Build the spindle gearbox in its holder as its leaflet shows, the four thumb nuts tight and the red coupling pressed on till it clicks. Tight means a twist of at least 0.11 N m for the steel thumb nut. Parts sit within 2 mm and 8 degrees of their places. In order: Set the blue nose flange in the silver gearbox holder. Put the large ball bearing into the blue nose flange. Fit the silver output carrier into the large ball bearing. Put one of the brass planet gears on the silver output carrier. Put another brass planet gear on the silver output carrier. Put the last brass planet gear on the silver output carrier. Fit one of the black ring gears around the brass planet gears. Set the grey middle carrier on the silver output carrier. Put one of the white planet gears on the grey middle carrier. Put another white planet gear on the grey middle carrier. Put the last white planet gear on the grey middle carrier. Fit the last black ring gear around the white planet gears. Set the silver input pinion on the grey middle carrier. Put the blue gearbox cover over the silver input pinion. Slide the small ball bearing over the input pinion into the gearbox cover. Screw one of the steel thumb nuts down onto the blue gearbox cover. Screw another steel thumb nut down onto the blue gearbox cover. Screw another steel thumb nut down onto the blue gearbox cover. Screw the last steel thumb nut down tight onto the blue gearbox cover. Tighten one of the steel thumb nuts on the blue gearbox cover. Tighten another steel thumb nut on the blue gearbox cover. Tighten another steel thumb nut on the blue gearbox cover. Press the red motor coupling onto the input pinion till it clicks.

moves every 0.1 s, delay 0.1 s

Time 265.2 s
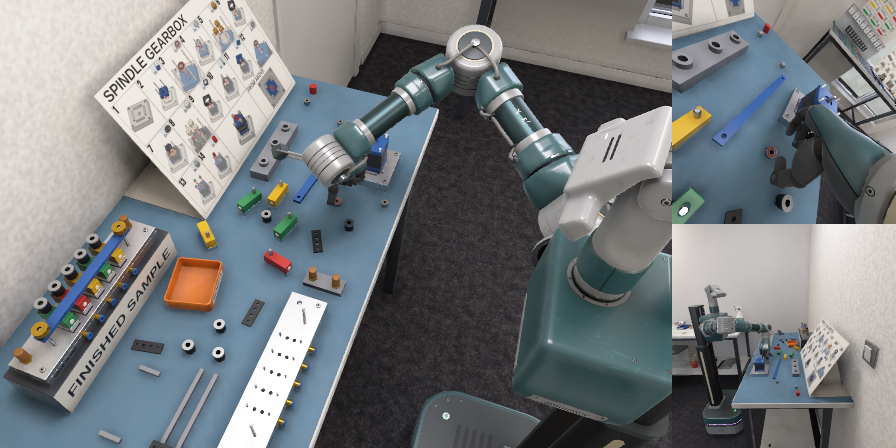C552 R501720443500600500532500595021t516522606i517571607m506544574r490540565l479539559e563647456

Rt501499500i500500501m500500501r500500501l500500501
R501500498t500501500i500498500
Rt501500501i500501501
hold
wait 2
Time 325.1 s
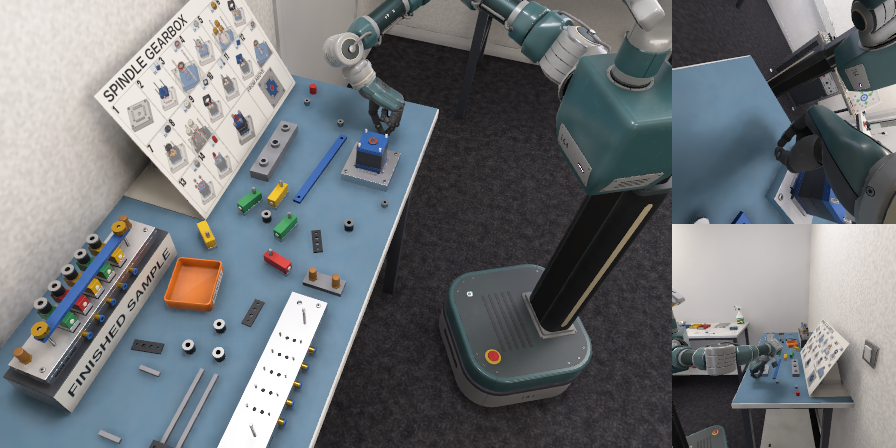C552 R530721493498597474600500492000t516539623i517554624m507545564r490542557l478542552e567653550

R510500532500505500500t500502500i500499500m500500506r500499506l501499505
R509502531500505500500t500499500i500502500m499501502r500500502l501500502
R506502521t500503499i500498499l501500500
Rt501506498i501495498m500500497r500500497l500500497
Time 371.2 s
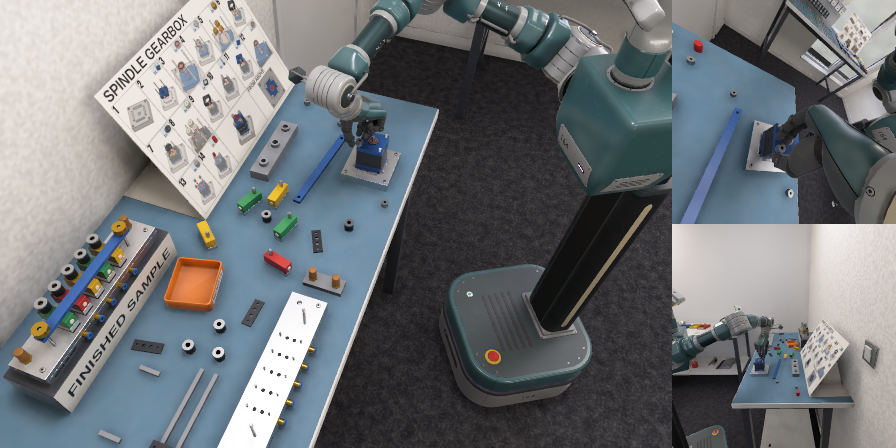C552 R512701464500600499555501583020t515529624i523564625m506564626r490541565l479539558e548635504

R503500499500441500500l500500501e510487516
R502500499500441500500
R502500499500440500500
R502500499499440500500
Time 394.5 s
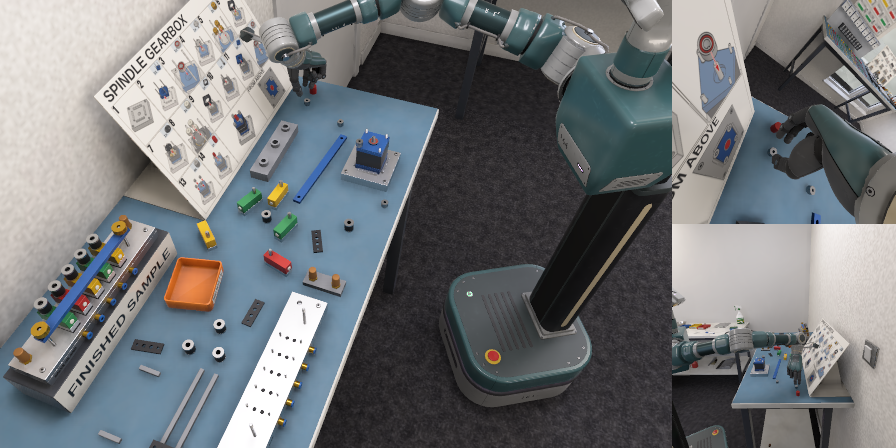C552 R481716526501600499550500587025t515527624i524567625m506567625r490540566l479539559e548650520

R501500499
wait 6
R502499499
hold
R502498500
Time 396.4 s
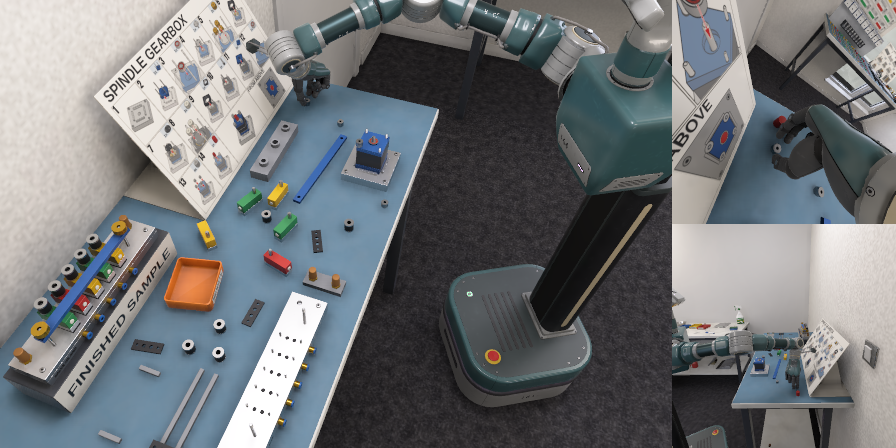C552 R483723525500600500550500587025t515527624i524567625m506567625r490540566l479539559e548652522

hold
hold
hold
Rt500504500i500495500m500495500
Rt500510500i500490500m500489500
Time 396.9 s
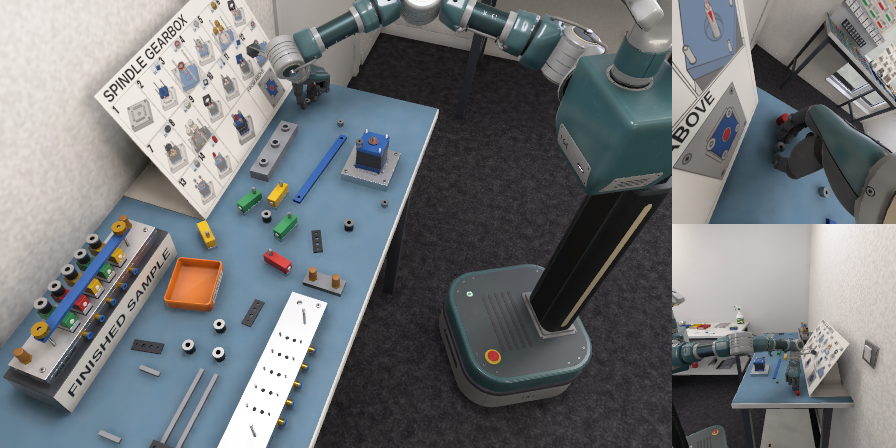C552 R483725525500600500550500587025t515527624i524567625m506567625r490540566l479539559e548653522

Rt500503500i499498500m500499500
Ri499499500m500499500
Rt500499500i500498500m500499500
Rt501504499i500496499m500496499r500500499l500500499
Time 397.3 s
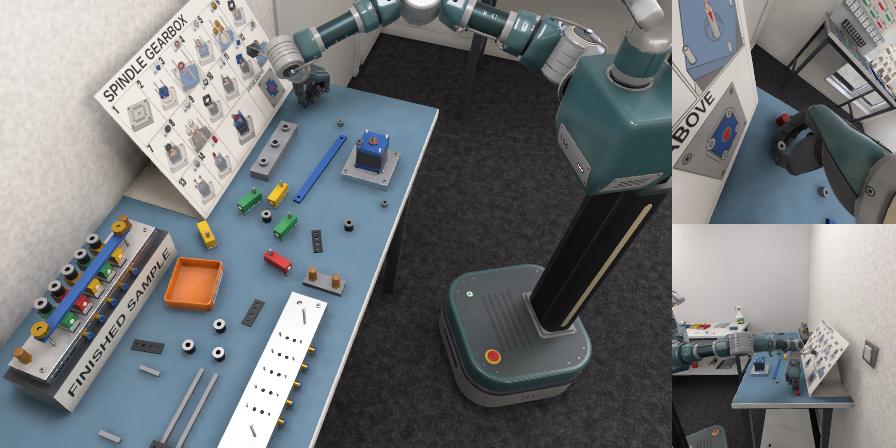C552 R483725525500600500550500587015t515532624i523562625m506562625r490540566l479539559e548653522

Rt500501500i500498500m500498500r500500501l500499500
Rt500501500i500499500m500497500
Rt500502500i500498500m500499500r500500499
Rt500503499r500500497l500501498
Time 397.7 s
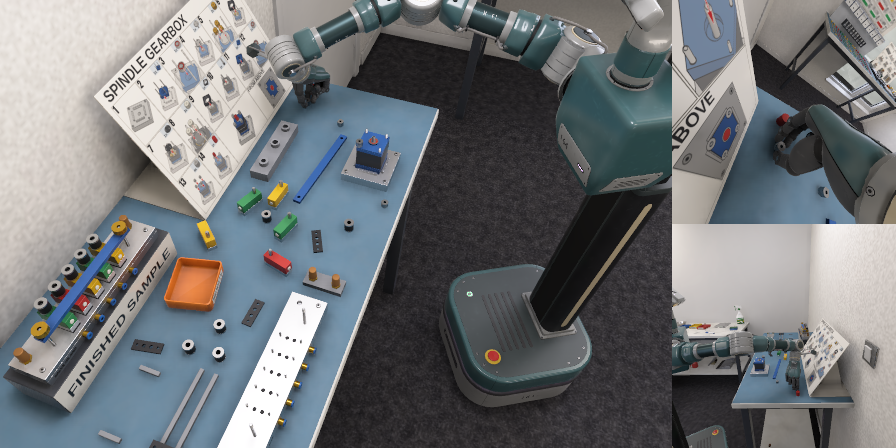C552 R483725525500600500550500587011t515533624i524559626m506558625r490540566l479539559e548653522

Rt500504499i499497499m500499499l500500498
Rr500500497l501500497
Rl500501498
Rr500501498
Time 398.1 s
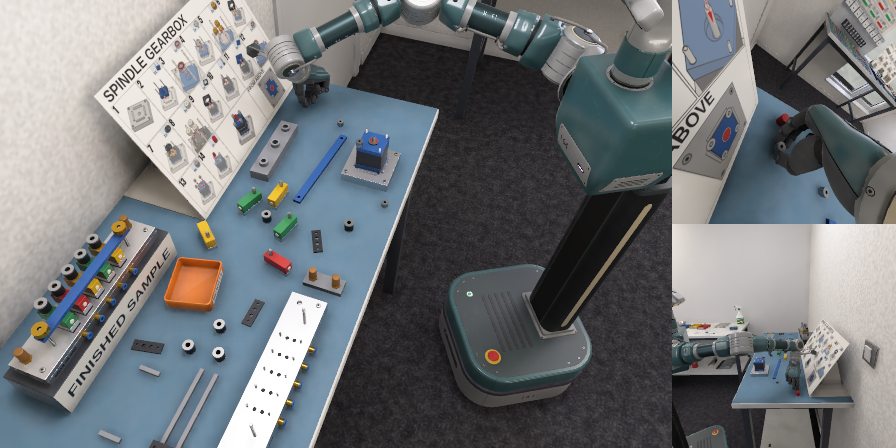C552 R483725525500600500550500587009t514534624i524558625m506557625r490540563l479539557e548653522

Rt501504499l500501499
R501498499i500497499r500501498l500500499
R502490498500499500500
R504481496500496500500
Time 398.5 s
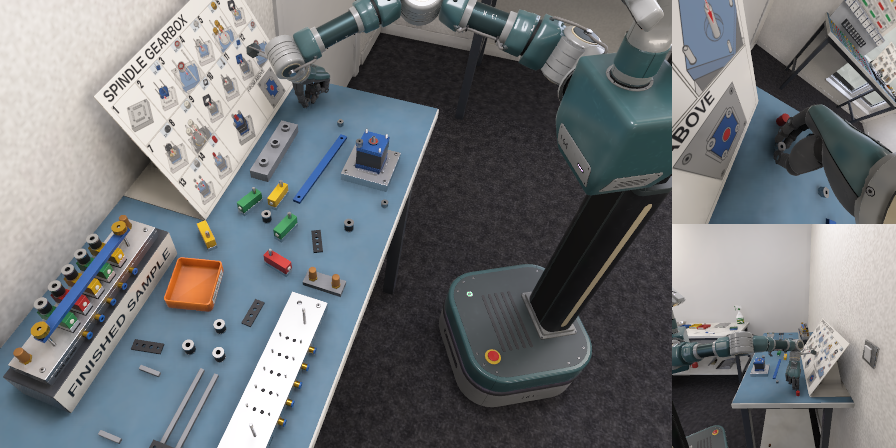C552 R483725525500600500550500587009t515534624i524558625m506557624r490541561l479540555e548653522

R509475490500487501500
R516475483500476500500
R522479476500466500500e521480528
R526483472500460500500t502505499i499497499m500498500r500501499l501501499e523485531
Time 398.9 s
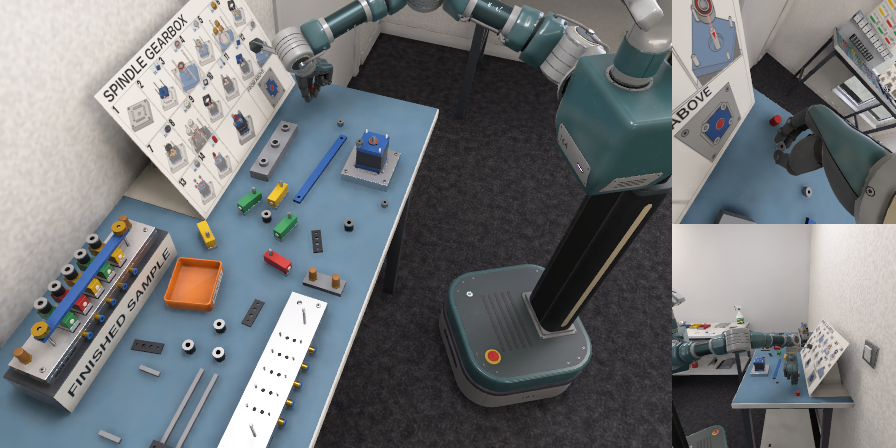C552 R485717522500600500534500594009t515534624i524558625m506557624r490541560l478540555e552646527

R527486470499457500500t502506499i499496499
R527486468499456500500m500498499r499501498l500501498e524494530
R527486468499455500500m500498499e524502530
R527486468499455500500t501506498i499495498
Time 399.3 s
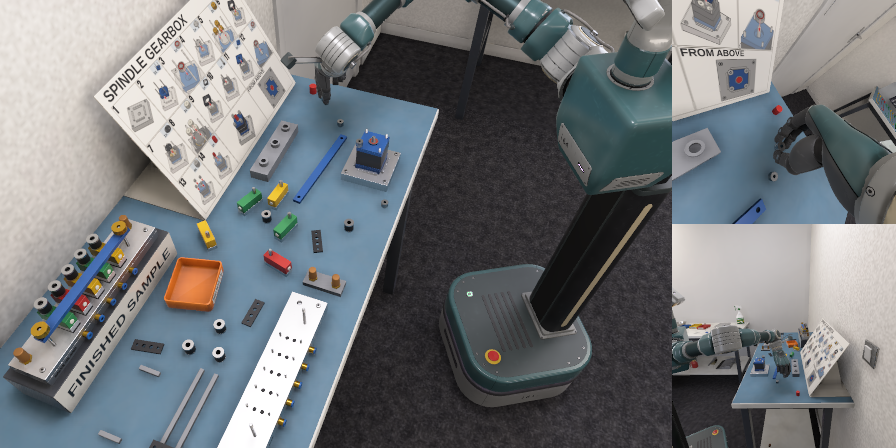C552 R495710510500600500477500597008t515534624i524558625m506557625r490542559l479541554e562641539

R528486469499455500500r500500499
R528485468499456500500
R527485468499456500500
R527486468499455500500e523505521
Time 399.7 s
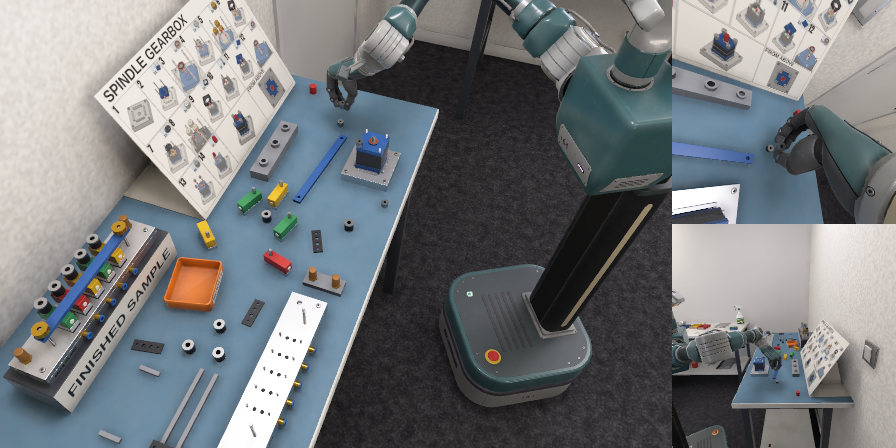C552 R505705498500600500425500566008t515534624i524558625m506557625r490542558l478541553e571642550

R527487468499455500500
R527486468499455501500
R526486470499457501500
R524487472499460500500
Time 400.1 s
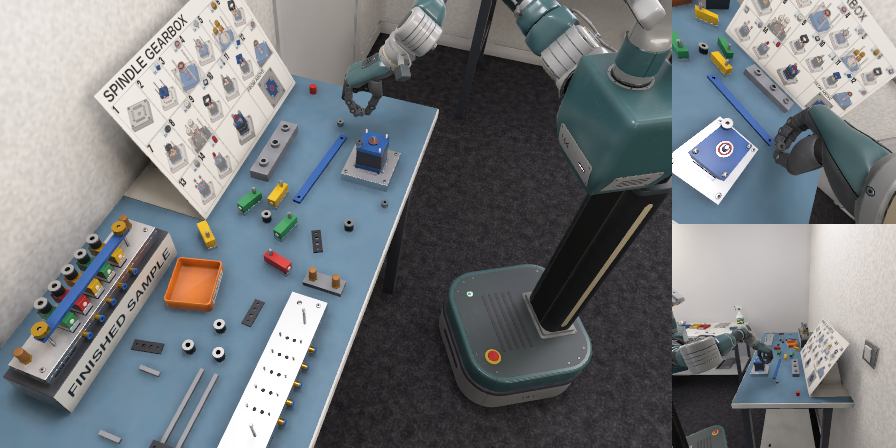C552 R516699486500600500401500510008t515534624i524558625m506557625r490542558l478541553e580644557

R521490475499465500500e511505508
R518493478499469500500
R516498482499475499500
R513503486499480499500
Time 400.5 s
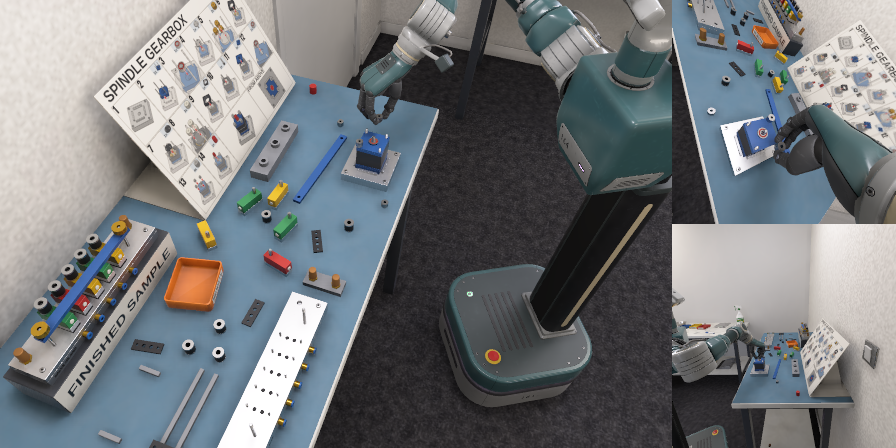C552 R524695476499600501408499461008t515534624i524558625m506557625r490542558l478541553e584646560

R508507491499488499500
R504508495499494500500t500504499i499497499
R502506497r500500501
R502503499500499500500l501499501
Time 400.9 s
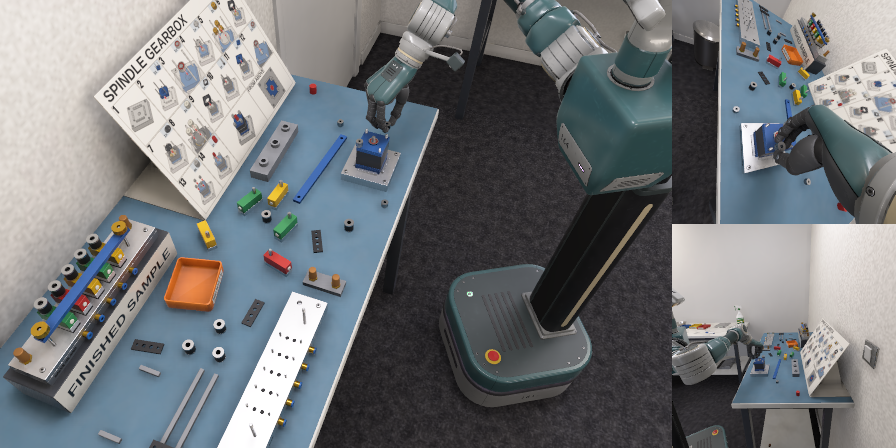C552 R527697472500600500418500443008t515534624i524558625m506557625r490542558l478541553e584648561

Rm500499500
R501500499
hold
hold
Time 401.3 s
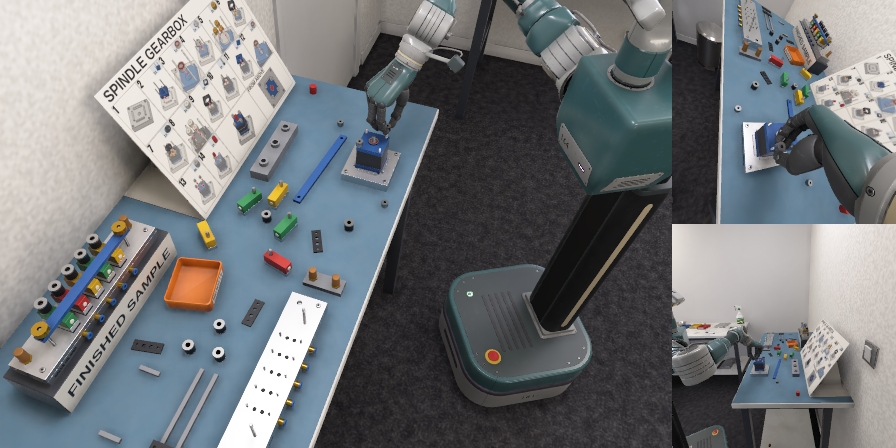C552 R528698472500600500418500442008t515534624i523558625m506557625r490542559l479540553e584648561

hold
R502501499
R502503498501500501500
R501505498
R501505498
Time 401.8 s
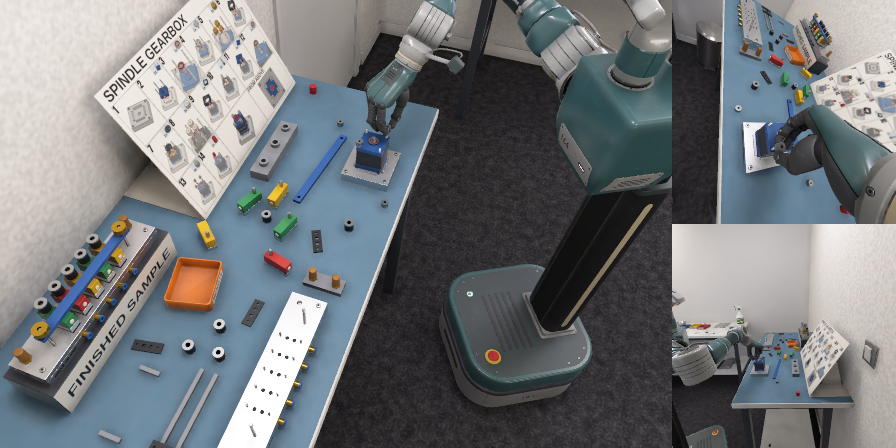C552 R528699472500600500418500443008t515534624i523558625m506557625r490542559l479540553e583648561

R501505499
R502504499
R501503499
hold
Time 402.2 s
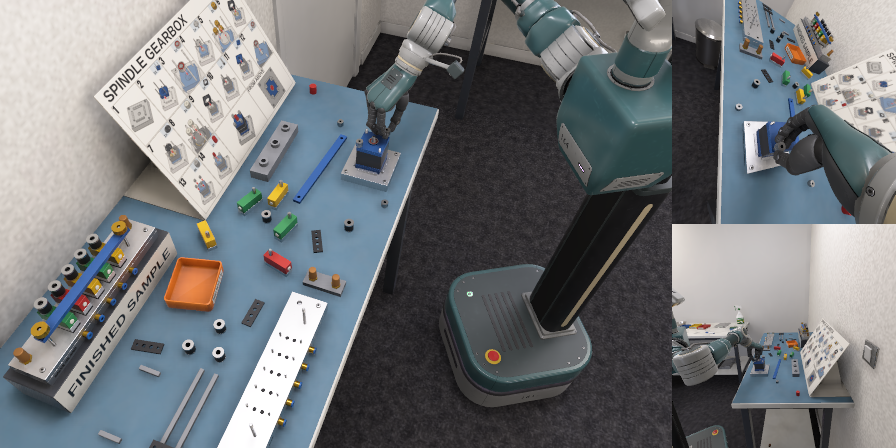C552 R528701471499600501418500442008t515534624i523558625m506557625r490542559l479540553e583649561

hold
hold
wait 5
R501501499i500497500m500498499r500500501l500500501
R501502499
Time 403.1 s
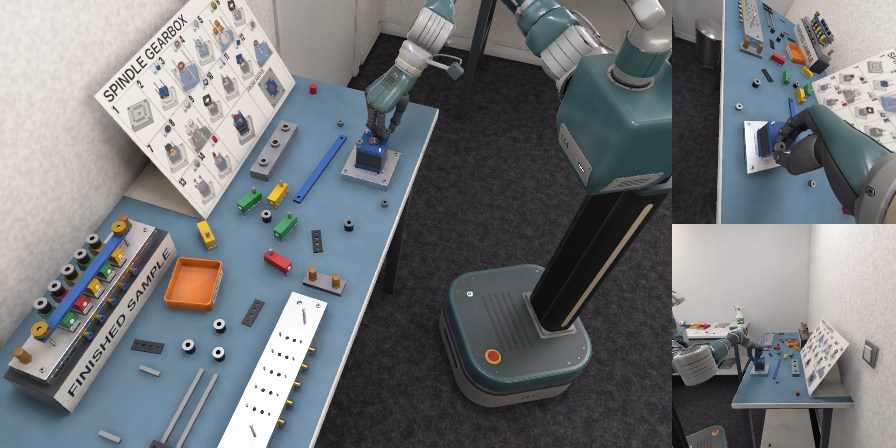C552 R527702471499600501418500442008t515534624i524558625m506557625r490542559l479540553e583649561

hold
R501501500
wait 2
Rt501506499i499497499
Rm500498499r500500499l500500499
Rt501507499
Rt501507498i499496498r500500498l500501498
hold
Rr500501499
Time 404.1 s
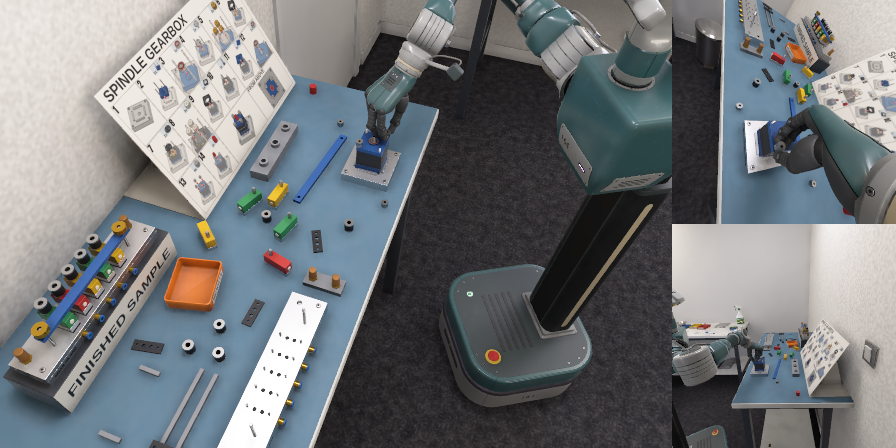C552 R528702471499600501418500442008t515535624i524558625m506556625r490542558l478541552e583649561

hold
R501500499t501509497i499494498m499496498r500501499
R501499499499500500500t501510497l501500499
R501499499499510499500
R501500500500527499500t501509498m500497499r500500499e489499492
R501500499502542499500t501507498i499495499m501498500
R501501499502552500500
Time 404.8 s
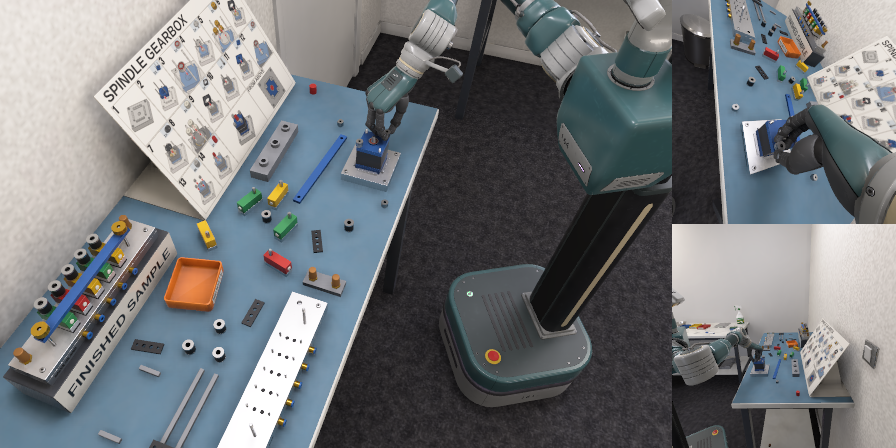C552 R528702472501600500410500456007t515535624i524558625m505556624r490543557l479541551e581649560

R500501500502557500500t501508497i498494498
R500501500502560500500t501510497i498494498m499497498l500501500
R500500500502561500500t502511497m499497498e463476448
R500500500502560500500
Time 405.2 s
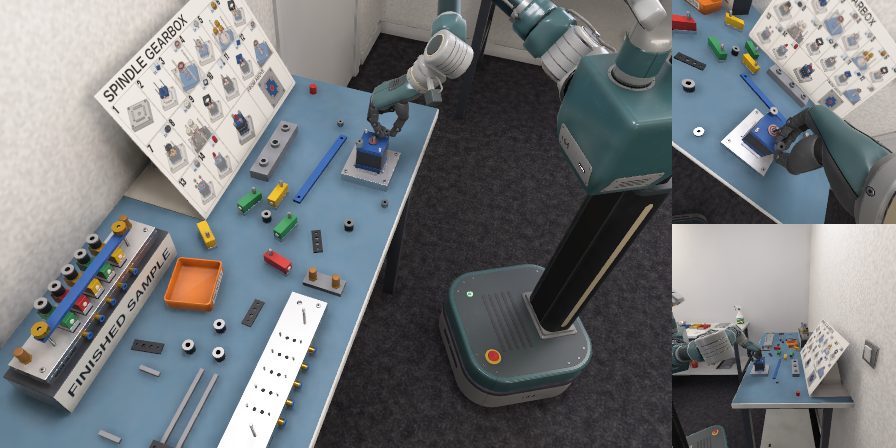C552 R528702471500600499404501528007t515534624i524557625m506555624r490543556l479542551e567640545

R500500500502560500500m500498499e477477449
R499500500501561499500e485476452
R499499500501561500500e491476456
R499499500501561500500e492485465
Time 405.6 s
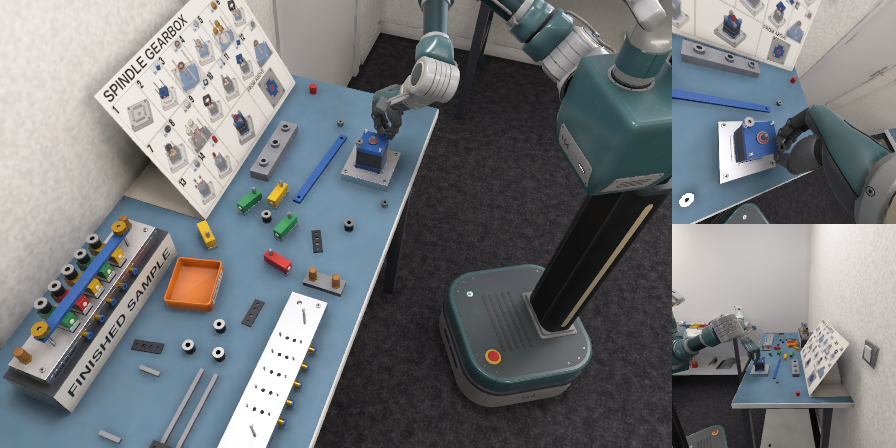C552 R528702471500600500455500590007t514534624i524556625m506555624r490543556l478542551e558631525

R499499500501560500500
R499500500500561499500e492505486
R499500500500561499500
R499500500500561500500
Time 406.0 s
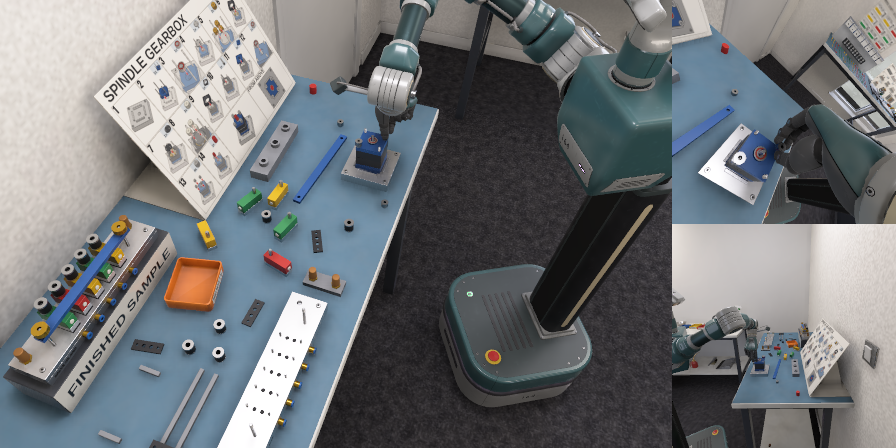C552 R527702471500600500535500594007t513534624i524556625m506556624r490543556l478542551e554629515

R499500500500560500500t505512497
R500500500500560500500
R500500500500561500500
R500499500499561500500e510513536
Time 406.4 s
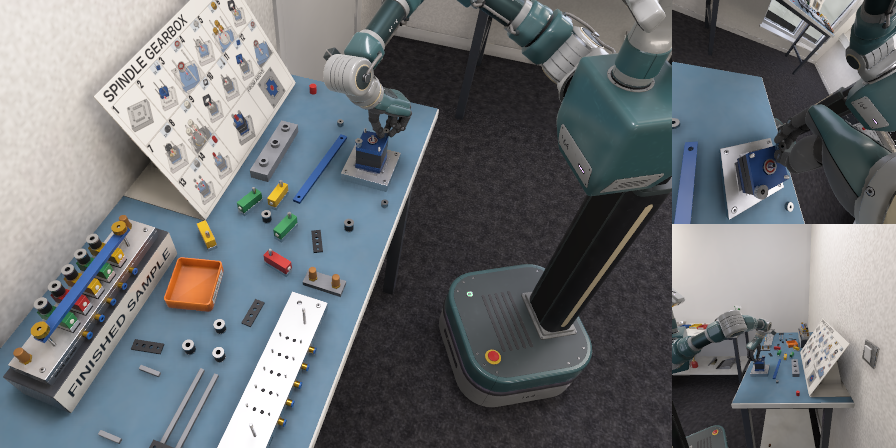C552 R527702471500600501592500538006t514536624i524557626m506557624r490543556l478542551e554632518

R500499501499561500500e514519545
R500499501499560500500t504509496i498493497m500495498e519525551
R501499500500560500500
R501499500499561500500e532515548
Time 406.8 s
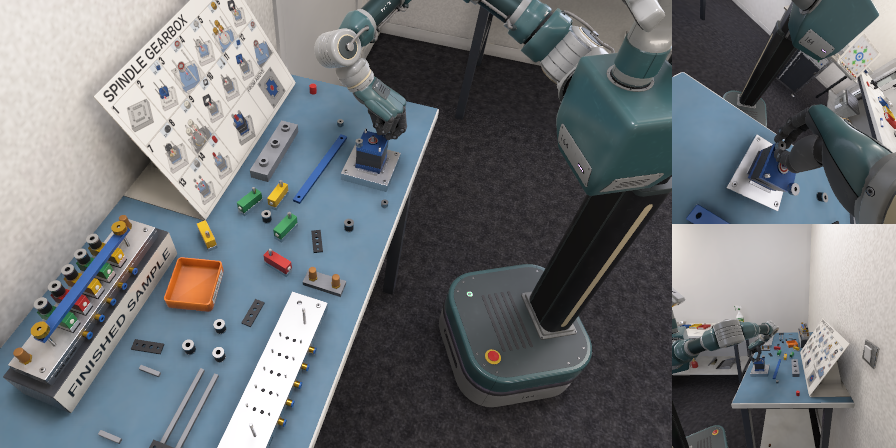C552 R527703471500600501591501458006t515537624i524558626m506557625r490543556l478542551e559638534

R501498499499561500500e536514546
R501498500499561501500e539517544
R501498499500560501500
R502498498499555501500t501509498i499491498
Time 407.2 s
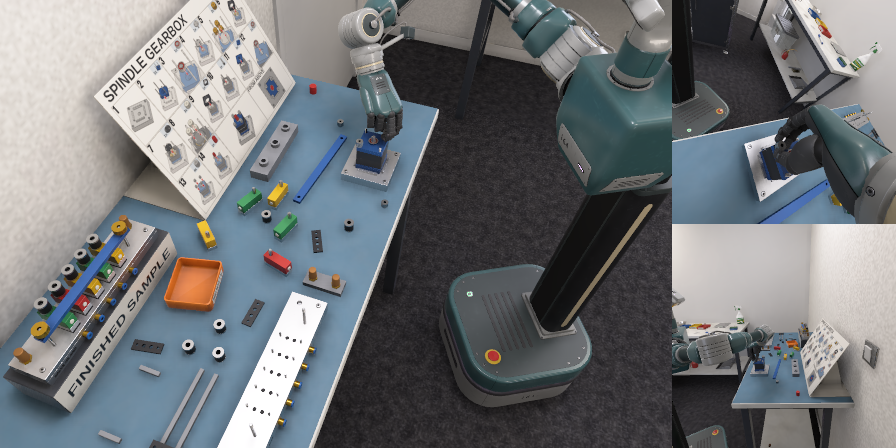C552 R527703472501600502531501405006t516536623i524559626m506557625r490543556l478542551e572644551

R502498498499550500500
R501499498499539500500t501505498i499496498m500498499
R501499498t501501499i499501499m500499500
R501498498499497501500t501500499i499503500m500501500e499512504
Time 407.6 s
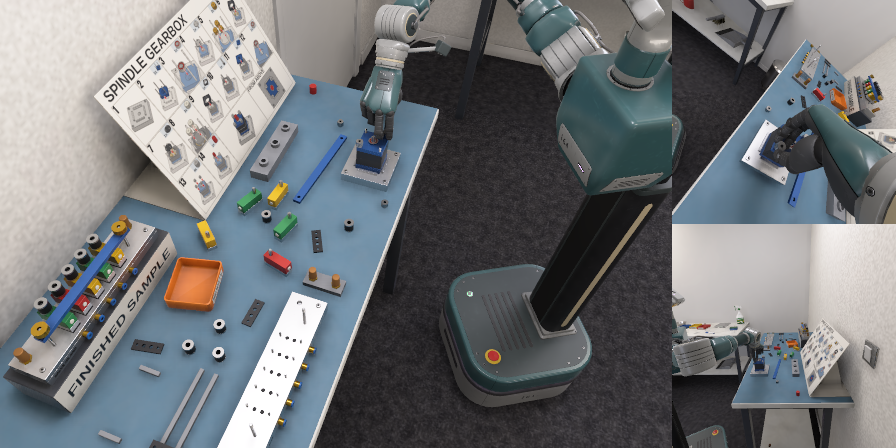C552 R528703472501600501464501407007t515535624i524557626m506556624r490543556l478542551e583642559

R500497499499474501500t501500499i500503500m500502500e487526501
R500496500499457501500t501502500i500501501m500501500e477527494
R499495500499447501500t501501500i500501500m500501500
R500494499499443501500t500497500i500503500m500504500
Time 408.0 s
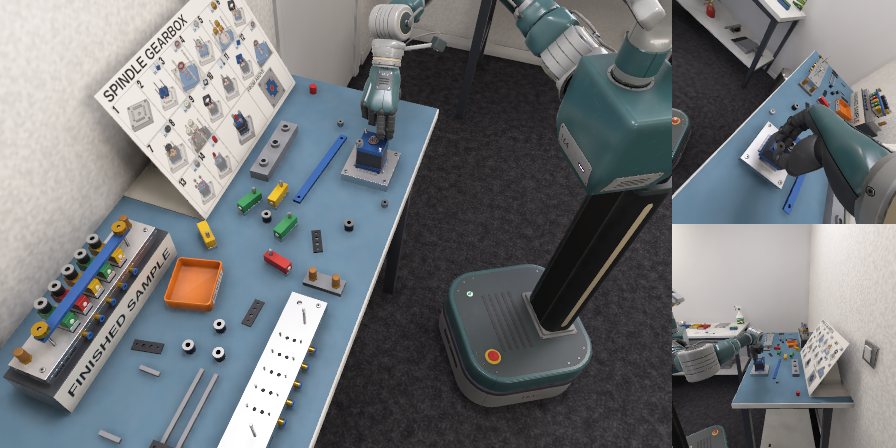C552 R527702472501600501489501401011t516534623i524561626m506558625r490543556l478542551e579649558

R500495498499441501500t500496500i500503499m500504500
R500497499499440501500t500498500
R500499499500440500500t500499500i500502500m500503500r500499502l500498502
R501499499500440500500t499499500i500501500r500498506l500499503e467495457
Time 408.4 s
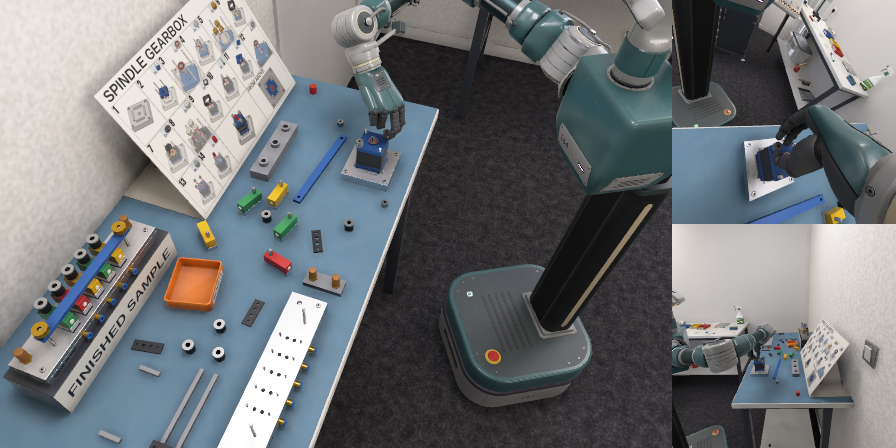C552 R527700471500600500564500423017t516531623i524564625m506562625r490543556l478542551e565650547

R501499499501440501500t499498501l501498505
R501500499501440501500l500499504e478491460
R501501499501441501500r500500502l500500502e485479461
R501500499500441501500t500499500r500500502l500500502e494462461
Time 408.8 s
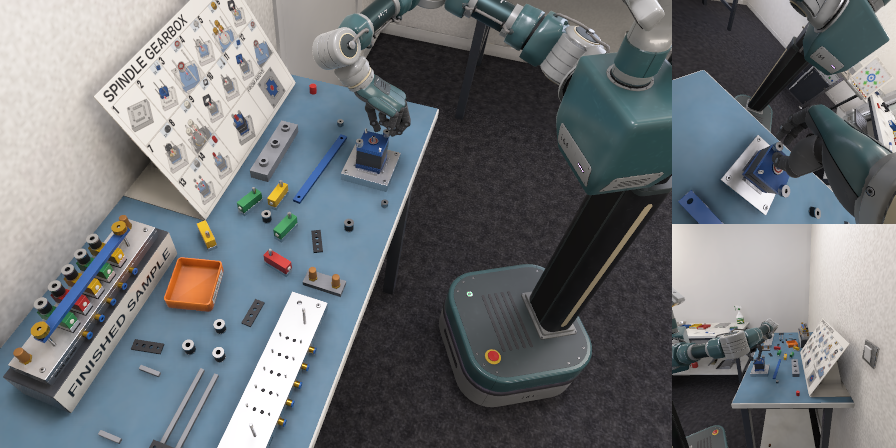C552 R527700471500600499600500495020t515530624i524565625m506564625r490541562l479540556e553648531

R501499500500441501500r500500502e501459466
R501499500500440501500r500500502l500500502e505464473
R501500501500440501500r500500502e506475484
R501500500500440501500l501500501e510475491
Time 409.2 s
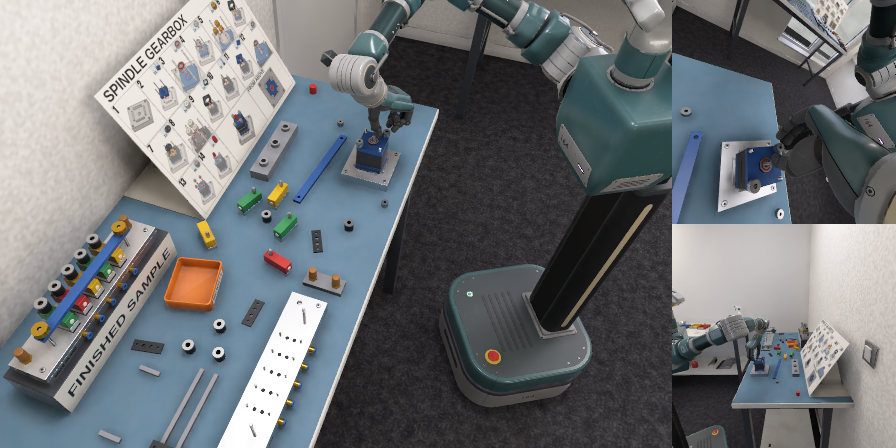C552 R527700471500600499572500569021t515529624i524565625m506564625r490541564l478540558e553634517

R502501500500441501500l501499501e512480501
R503499499500441501500
R503500500500441500500e513494524
R502500500499440500500
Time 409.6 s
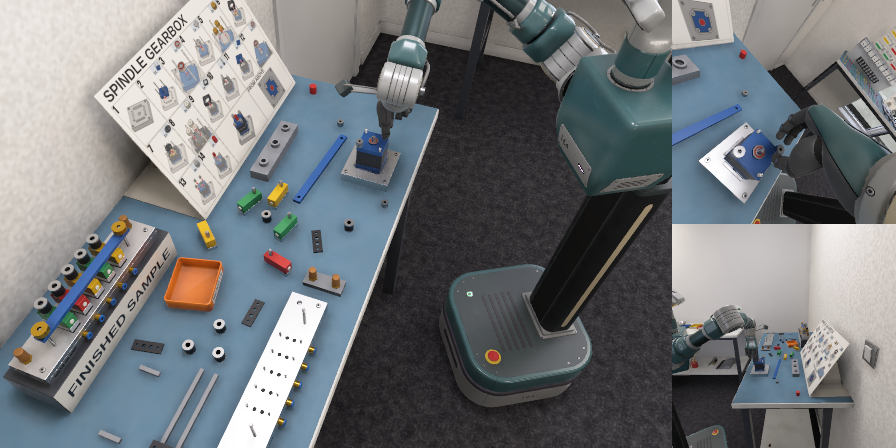C552 R527700471500600500498500600021t515529624i524565625m506564625r490541566l479539560e557626517

R502500499499440500500
R502500499499441500500
R502500499499441501500
R502500499499440501500t500502500i500497500m501498500
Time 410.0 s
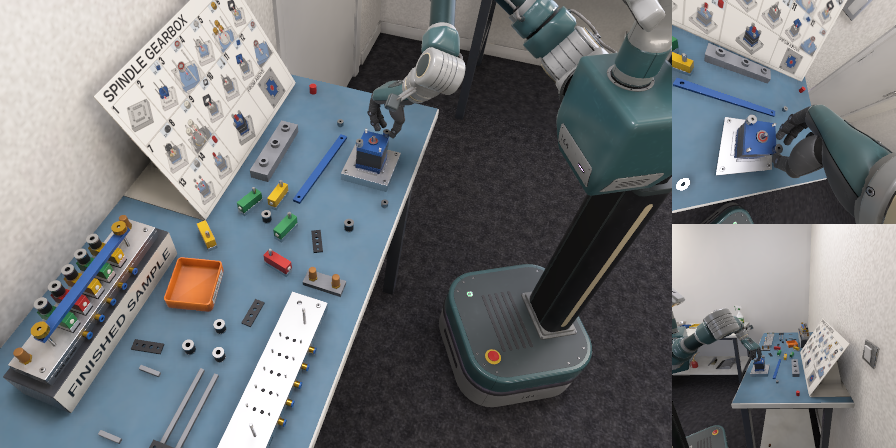C552 R528700471501600500426501567021t515529624i524565625m506564625r490541566l479539560e564628532

R502501498498440501500t500504499i500499500m501499500
R502503498498442500500t501508498i499497499m500497499r500500497l500500498e536536550
R501504498498446500500t500504500i500496500m500496500r500499500l500500499
R500503499498450501500r500500501l500500501
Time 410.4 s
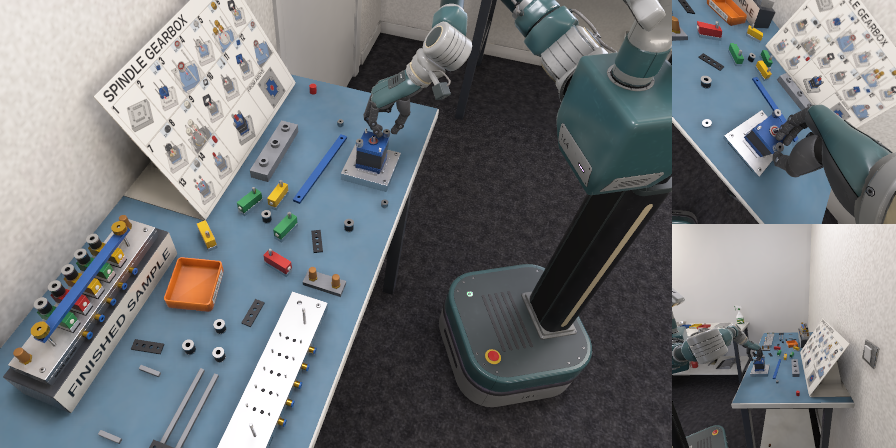C552 R528701471501600500400501492015t515533623i524563625m506563625r490541565l479539559e576640553

R500501499498463501500t499495501i500497501m500497501l500500501
R500500500498482501500t500498500i500499500m500501500
R501500499499495500500t500504499i500499499m500499499r500500499
R501500499t501510497i499496498m500497498r500500497l500500497
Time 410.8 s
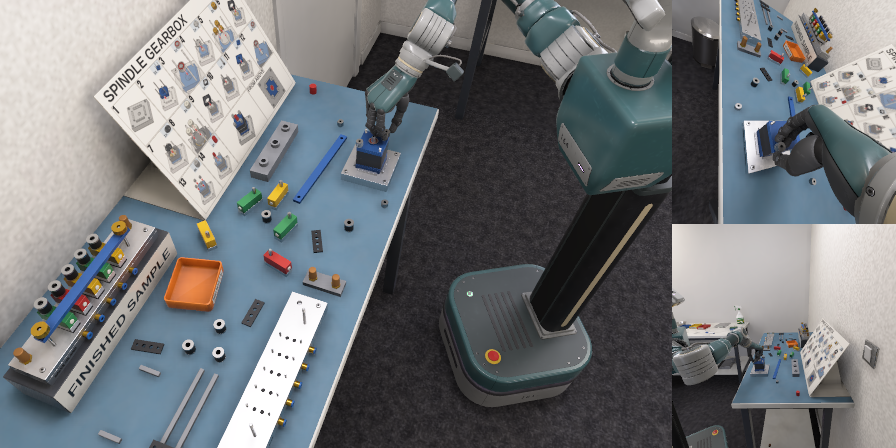C552 R528702471500600500417500444013t515531624i524559626m506559625r490540566l479539560e583648561

Rt501512497i499496498m500495498l501500497
Rr500500497
R501500499500511500500t501509498r500500497l501501497
R501500499501529499500e487497491
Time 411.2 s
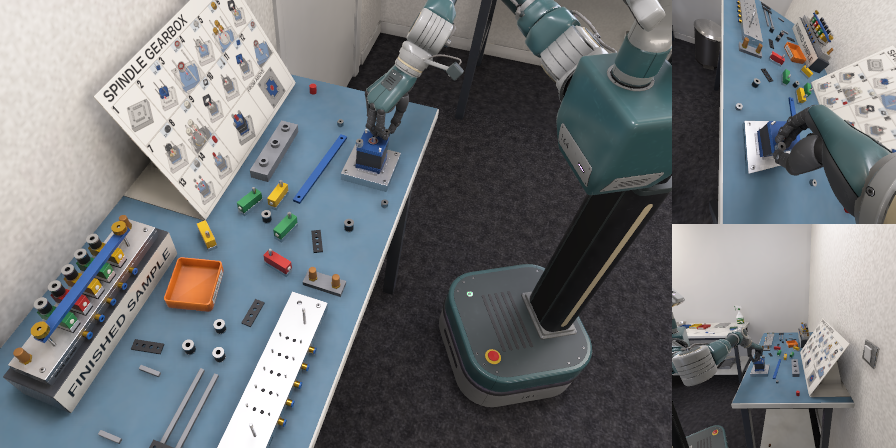C552 R528702471500600500418500443008t515535624i523558624m506558624r490540563l479539557e583649561

R501500499501544499500i499496499r500500497l500500498
R500501499502553499500r500500497l500500498
R500501500502557500500
R500501500502560500500r499501498l500501498e462470450
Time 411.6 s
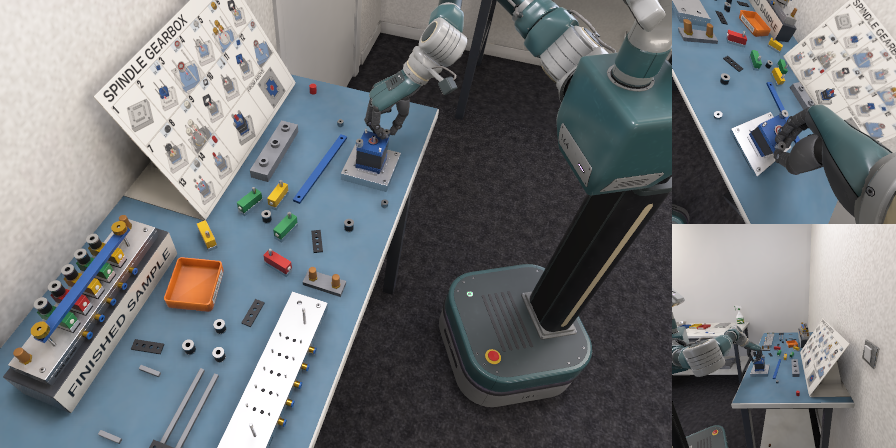C552 R528702471501600499400501491008t515535624i523558624m507558624r491540559l479540554e575644554

R500500501502561500500
R499500501502561500500
R499500501502560499500t501510497m500498500r500501499l500501499e477480449
R500500501502560499500e484479452
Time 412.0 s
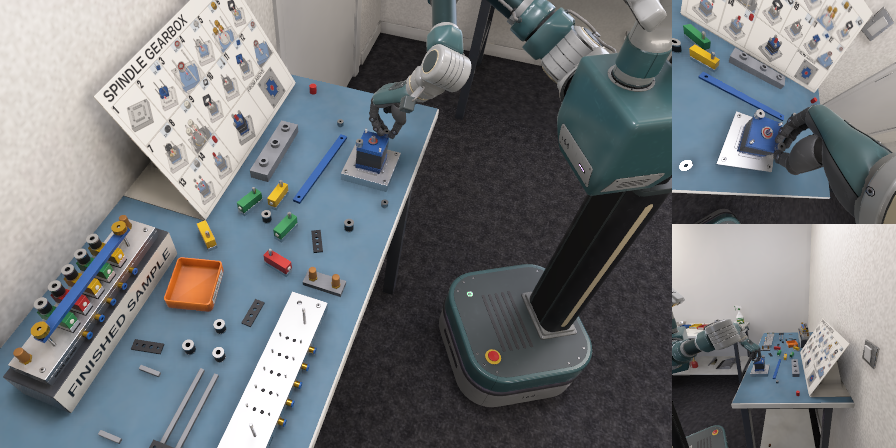C552 R528702471500600499426501567008t515534624i523557624m506557624r490541557l479541552e561635534

R500499500502561499500i500499500r500501499e488484459
R500500500502561499500
R499500501501560499500
R499499501501560500500e491508488
